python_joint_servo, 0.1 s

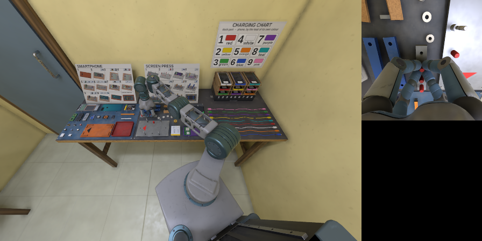R joints 56 -74 83 7 -48 90 -43, 638 70 32, 0 0 -100, -32 95 0, 10, tips 0 -14 158, 14 0 158, 0 15 158, -15 0 158. Torso joints 530. Base. Head -27 52. Camera 7 129 712, 55 -28 -79, -45 -89 0
arm.servo_j([0.984, -1.284, 1.443, 0.123, -0.843, 1.576, -0.753])
arm.gripper.move(0.010)
arm.move_thumb(0.000, -0.014, 0.158)
arm.move_index(0.014, 0.000, 0.158)
arm.move_middle(0.000, 0.015, 0.158)
arm.move_ring(-0.015, 0.000, 0.158)
torso.move(0.530)
base.move(0.000, 0.000, 0.000)
head.move(-0.463, 0.907)

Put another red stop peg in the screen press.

arm.gripper.move(0.000)
arm.move_thumb(0.000, -0.013, 0.157)
arm.move_index(0.013, 0.000, 0.157)
arm.move_middle(0.000, 0.013, 0.157)
arm.move_ring(-0.014, 0.000, 0.157)
